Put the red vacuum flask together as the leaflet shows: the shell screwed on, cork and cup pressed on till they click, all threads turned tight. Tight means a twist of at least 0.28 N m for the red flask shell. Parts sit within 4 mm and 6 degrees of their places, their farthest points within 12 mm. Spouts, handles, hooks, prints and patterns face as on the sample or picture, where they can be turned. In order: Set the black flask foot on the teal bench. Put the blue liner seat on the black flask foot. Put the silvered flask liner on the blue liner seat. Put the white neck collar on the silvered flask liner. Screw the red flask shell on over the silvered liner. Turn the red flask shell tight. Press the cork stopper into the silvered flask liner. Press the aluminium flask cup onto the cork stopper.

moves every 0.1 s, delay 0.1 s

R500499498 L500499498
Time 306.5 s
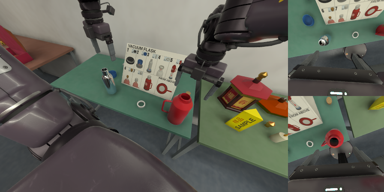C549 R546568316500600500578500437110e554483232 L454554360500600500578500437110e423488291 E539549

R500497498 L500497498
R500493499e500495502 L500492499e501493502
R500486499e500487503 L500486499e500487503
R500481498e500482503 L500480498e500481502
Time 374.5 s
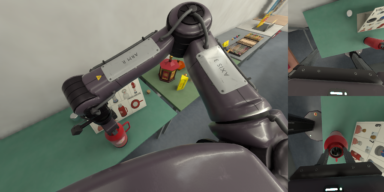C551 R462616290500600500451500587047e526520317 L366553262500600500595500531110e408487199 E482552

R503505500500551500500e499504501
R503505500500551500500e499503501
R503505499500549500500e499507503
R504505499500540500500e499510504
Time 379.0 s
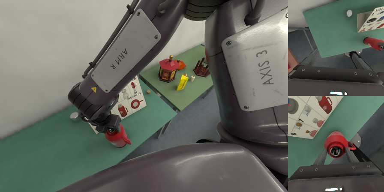C551 R462616289500600500600500501061e520495293 L366553262500600500595500531110e408487199 E482552

R501499500500471500500
R502499499500485500500
R502499499500495500500
hold
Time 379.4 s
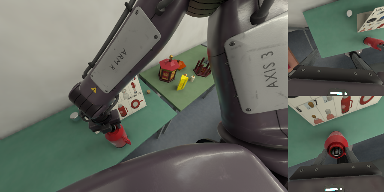C551 R462616290500600500593500538061e520493291 L366553262500600500595500531110e408487199 E482552

R501500500500500500460
R501500499500500500460
R501500499500500500460
hold
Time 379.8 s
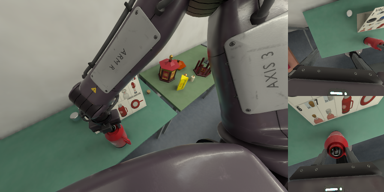C551 R462616290500600500593500538059e520494291 L366553262500600500595500531110e408487199 E482552

R502499499500501500460
R502499499500501500490
R501499499500500500490
R501499499500500500490
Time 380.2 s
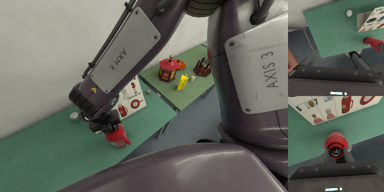C551 R462616289500600500593500537046e520494291 L366553262500600500595500531110e408487199 E482552

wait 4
R502502500
R502504500500501500500
R501505499500511500500
R501505499500523500500
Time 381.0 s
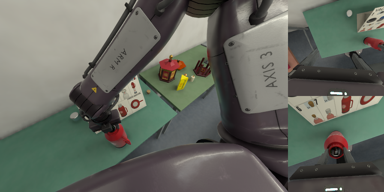C551 R462616290500600500594500534046e519494292 L366553262500600500595500531110e408487199 E482552

R501505499500536500500
R501505499500546500500
R501505499500551500500
R500505499500552500500
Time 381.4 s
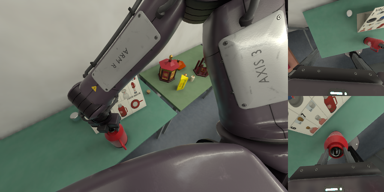C551 R462616290500600501597500477046e521498298 L366553262500600500595500531110e407487199 E482552

R500505499500553501500e501515516
R501505499500553501500e502514515
R501505500500552501500
R500505500500552501500
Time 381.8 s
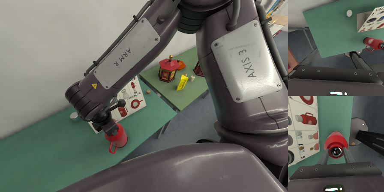C551 R462617290501600500552500415046e522504305 L366553262500600500595500531110e407487199 E482552

R500505500500553501500
R500505500500553501500
R500505500500552501500e501516511
R500505500501552501500
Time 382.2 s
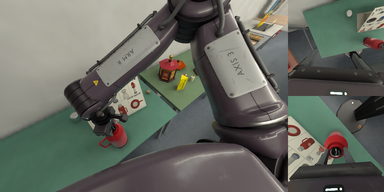C551 R461617290501600500477500403046e524510310 L366553262500600500595500531110e407487199 E482552

R501505500501553501500
R501505501500553501500
R501505500500552500500
R501505500500552500500e499515508
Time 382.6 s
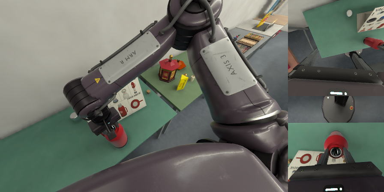C551 R461616290500600500414500448046e525516315 L366553262500600500595500531110e408487199 E482552

R501505500500552500500e499514507
R501505500500553500500e499516507
R501505500500553500500e499514506
R501505500500552500500e499505502
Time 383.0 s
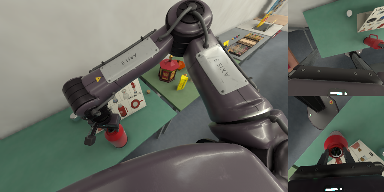C551 R461617290500600500403500524046e525521317 L366553262500600500595500531110e408487199 E482552

R502505500500552500500e499505502
R502505500501552500500e498502500
R502505500500553500500e499503501
R502505500501553500500e498502500
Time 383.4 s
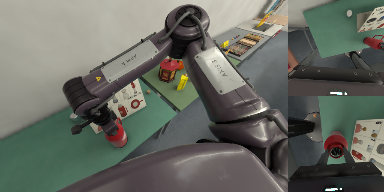C551 R461617290500600500448500586046e525521317 L366553262500600500595500531110e408487199 E482552

R502505500501552500500e498503500
R502505500501550500500e499508503
R502505500501542500500e499510504
R502505500501530500500
